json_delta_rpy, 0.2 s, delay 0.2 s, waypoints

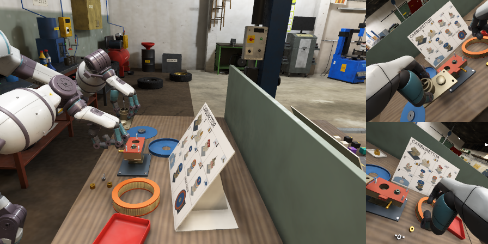R 661 -136 153, 14 0 -99, 98 -15 13, 12, tips 24 35 133, 26 81 135, 9 54 93. L 660 136 184, 1 0 -100, -98 20 -1, 30, tips 21 -31 153, 34 -81 155, 9 -80 154. Base. Camera 867 -920 578, 5 93 -38, 100 -4 3

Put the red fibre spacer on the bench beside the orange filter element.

{"right": {"position": {"x": 11.4, "y": 98.4, "z": 3.9}, "rotation": {"roll": -0.2, "pitch": 0.0, "yaw": 0.0}, "grip": 0.09, "thumb": {"thumb_x": -0.2, "thumb_y": -0.2, "thumb_z": 0.4}, "index": {"index_x": -0.3, "index_y": 1.1, "index_z": 0.1}, "middle": {"middle_x": 0.0, "middle_y": -0.7, "middle_z": 0.1}}, "left": {"position": {"x": -28.9, "y": 50.2, "z": -74.2}, "rotation": {"roll": -0.2, "pitch": 0.2, "yaw": 0.1}, "grip": 0.13, "thumb": {"thumb_x": 3.6, "thumb_y": -36.9, "thumb_z": -12.2}, "index": {"index_x": -2.6, "index_y": 19.6, "index_z": -6.8}, "middle": {"middle_x": -1.0, "middle_y": 16.7, "middle_z": -6.9}}, "base": {"forward": 0.0, "left": 0.1, "turn_left": 0.0}}
